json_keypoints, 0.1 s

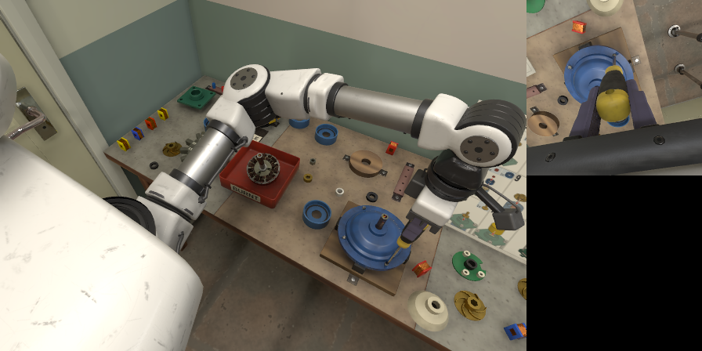R 570 -355 1026, 0 0 -100, -99 14 0, 30. Base. Camera 199 -266 1499, 54 34 -77, 53 -85 -1
{"arm": {"points": [570.4, -355.6, 1146.0, 594.9, -358.7, 1026.0, 545.5, -351.9, 1026.1]}, "base": [0.0, 0.0, 0.000]}

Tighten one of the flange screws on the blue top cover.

{"arm": {"points": [573.2, -356.6, 1142.0, 587.6, -368.1, 1021.8, 556.0, -343.2, 1022.3]}, "base": [0.0, 0.2, 0.000]}
